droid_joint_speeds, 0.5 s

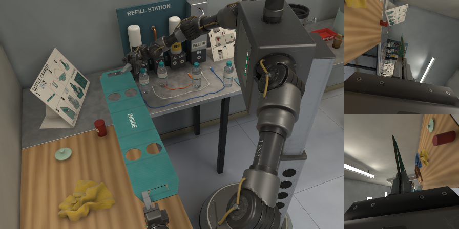R joints 51 45 -78 47 12 67 -20, 659 -343 268, 42 91 0, 0 0 -100, 2. L joints 44 65 -96 69 48 66 -4, 494 404 268, 34 -94 0, 0 -1 100, 2. Torso joints 929. Base. Camera 359 988 1144, 4 -75 -66, -100 0 -5

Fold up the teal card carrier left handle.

[0.11, 0.09, -0.29, 0.22, 0.02, -0.26, -0.20, 1.00, 0.54, 0.08, -0.62, 0.26, -0.39, -0.29, -0.36, 1.00, 0.000, 0.000, 0.000, 0.000]
